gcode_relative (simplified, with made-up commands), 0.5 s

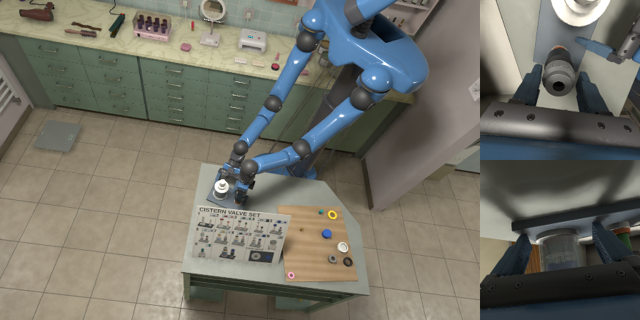R 686 126 884, 57 44 -69, -61 79 0, 94. L 657 226 982, 0 0 -100, -74 -67 0, 54. Base. Camera 1170 714 2287, -38 -41 -83, -86 49 15

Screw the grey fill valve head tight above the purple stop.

T2 G91 G1 X0.0 Y0.0 Z0.7 A0.0 B-0.2 C34.6 S53.8
